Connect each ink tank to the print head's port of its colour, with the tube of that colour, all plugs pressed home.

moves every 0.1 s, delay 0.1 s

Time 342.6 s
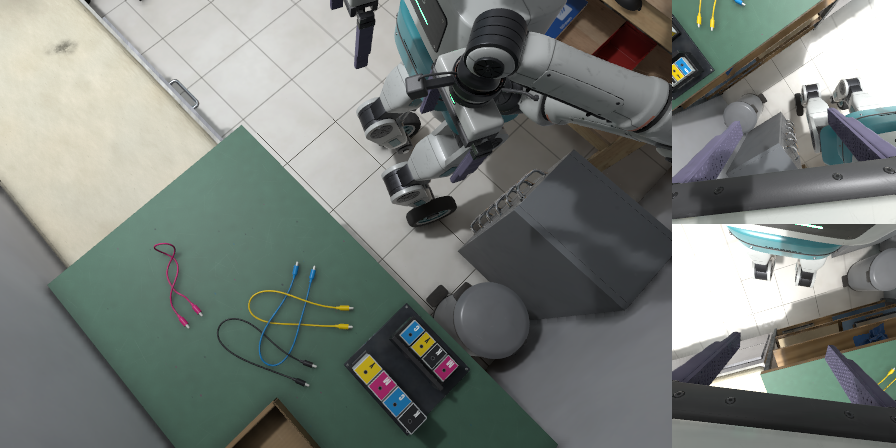C575 R508682393500600500532500405128e490628465 L548680335500600500468500595128e619628314

hold
R500502500 L500502500
R500509500e500509500 L500509500e500509500
R500517500e500518500 L500517500e500518500
R500523500e500522500 L500522500e500522499
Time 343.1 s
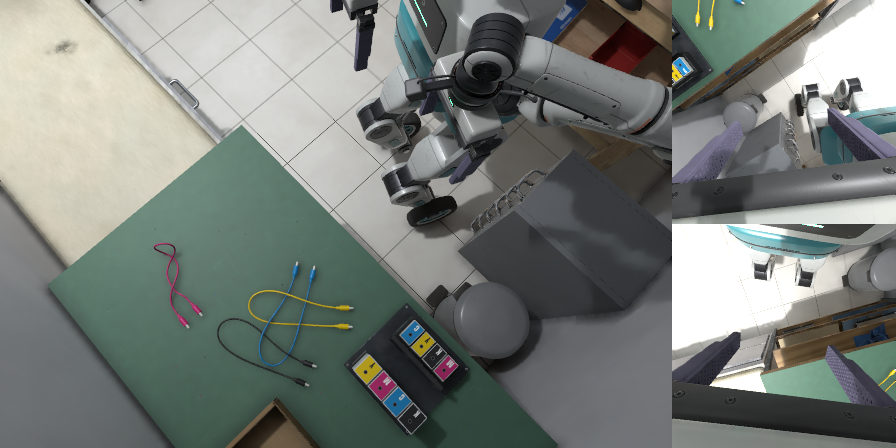C575 R508687393500600500532500405128e489632465 L548684335500600500468500595128e619632314

R500526500e498522500 L500526500e500522498
R500523500e499521500 L500523500e500521499
R500519500e500520500 L500519500e500520500
R500518500e500519500 L500519500e500520500
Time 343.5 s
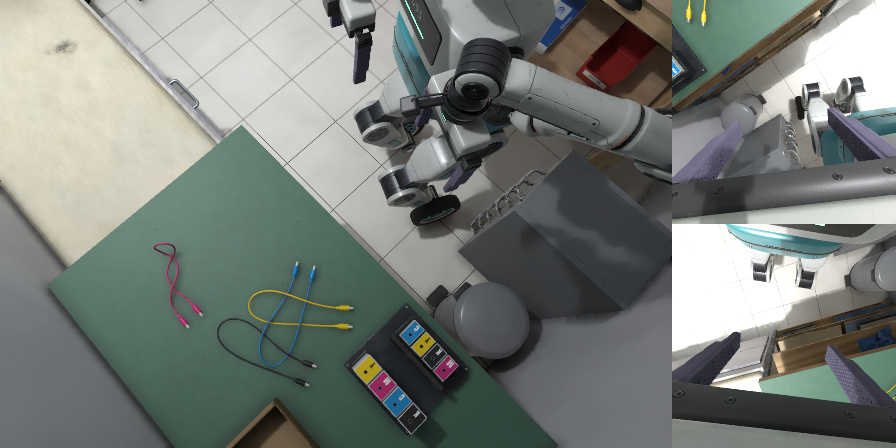C575 R508696393500600500532500405128e489639465 L548693335500600500467500595128e619640314

R500519500e500519500 L500519500e500519500
R500517500e501518500 L500517500e500518501
R500510500e502515500 L500510500e500514503
L500503500
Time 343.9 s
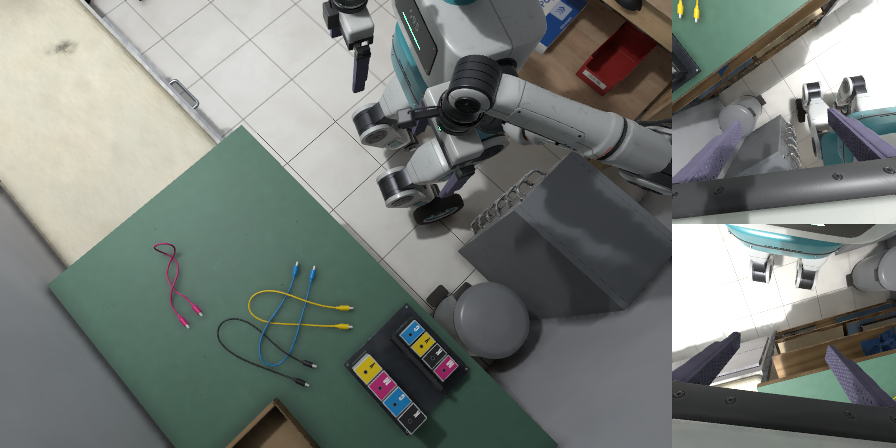C575 R508704393500600500532500405128e489648465 L548701335500600500468500595128e619648314

hold
hold
hold
R500501500
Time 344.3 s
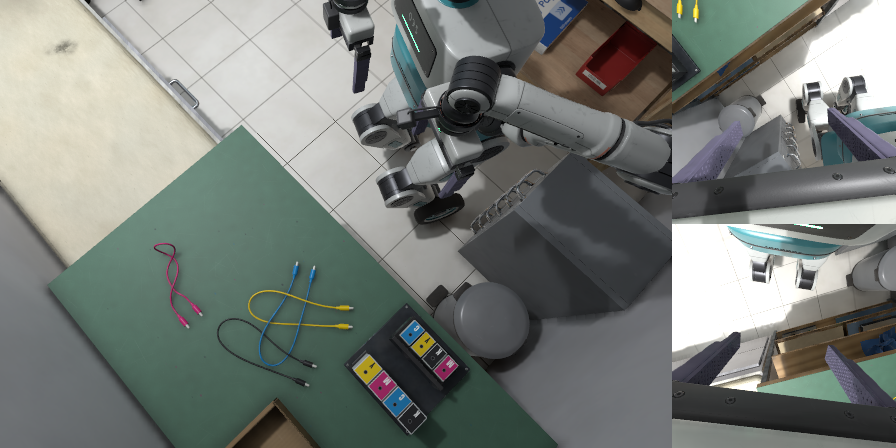C575 R508704393500600500532500405128e490649465 L548701335500600500468500595128e619650314

B500500501
B501500506
B502500514
B502500521
B503500528
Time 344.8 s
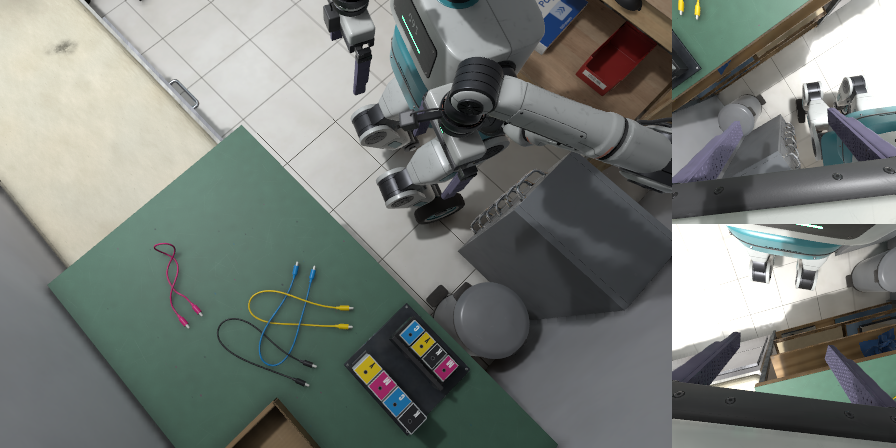C575 R508704391500600500535500406128e487649461 L550701334500600500465500594128e623650316

L501500500 B504500536
B505500543
B506500548
R501500499 B506501554
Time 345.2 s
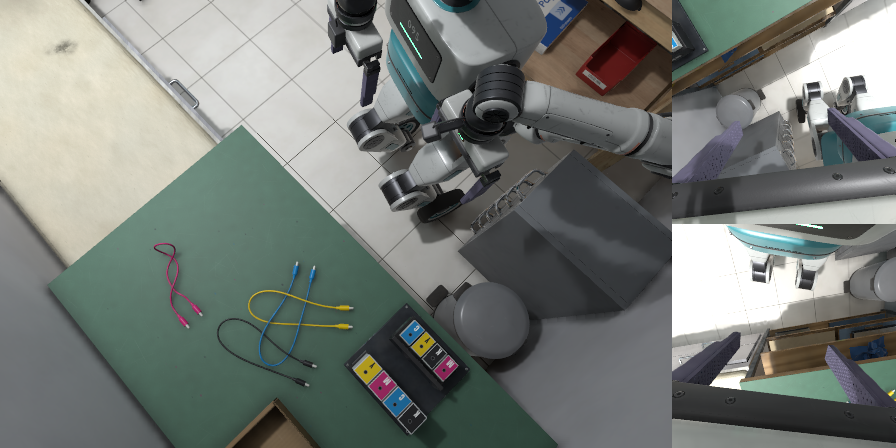C575 R511704384500600500544500410128e483649452 L558701332500600500456500590128e631650320

B507501560
B508500564
B508500568
L500500500 B508501572
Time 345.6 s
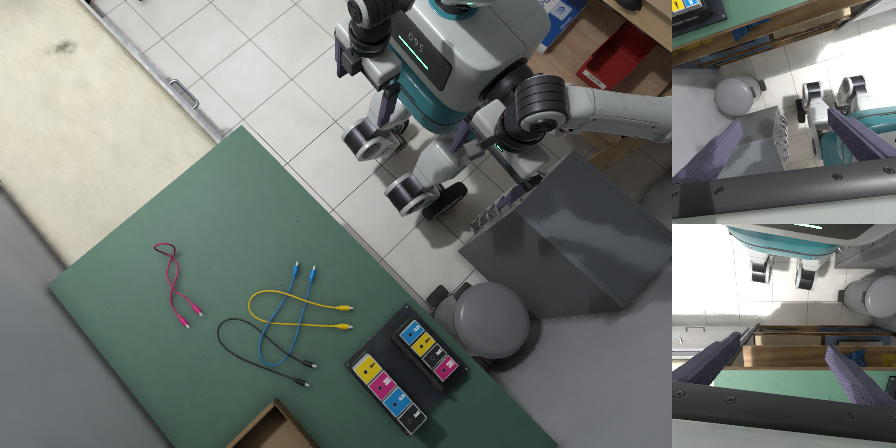C575 R517704369500600500562500421128e475649427 L575701328500600500438500578128e650650333

B509501576
B509501578
B509500580
B509500581
